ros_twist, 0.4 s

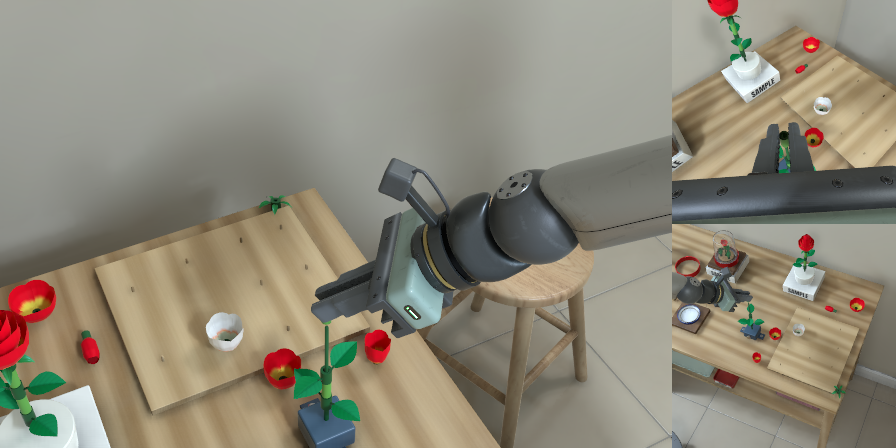R 532 -359 231, 62 -46 -64, -59 -80 0, 9. Base. Camera 764 122 849, -32 -64 -69, -90 44 1

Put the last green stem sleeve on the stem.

twist: {linear: {x: 0.000, y: 0.000, z: -0.014}, angular: {x: 0.00, y: 0.00, z: 0.00}}
gripper: {position: 0.008}
cmd_vel: {linear: {x: 0.000, y: 0.000}, angular: {z: 0.000}}
